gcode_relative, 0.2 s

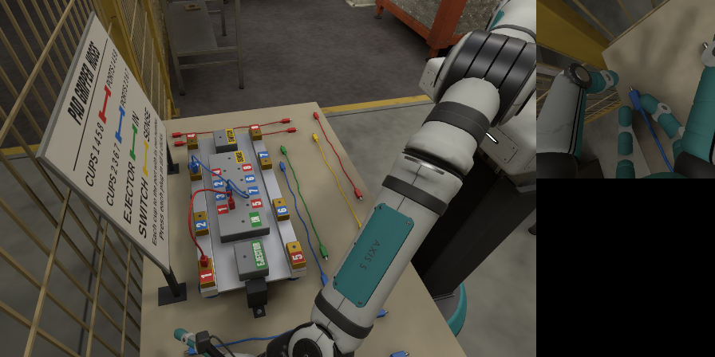R 782 413 39, 73 1 -68, -68 -1 -73, 36, tips 0 -26 147, 113 -37 129, 15 21 147, -16 21 146, -113 -37 129. Base. Camera 698 517 668, -16 -67 -73, -97 23 1

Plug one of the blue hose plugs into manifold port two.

G91 G1 X0.2 Y0.0 Z-9.2 A0.1 B-0.2 C-0.2 S36.4
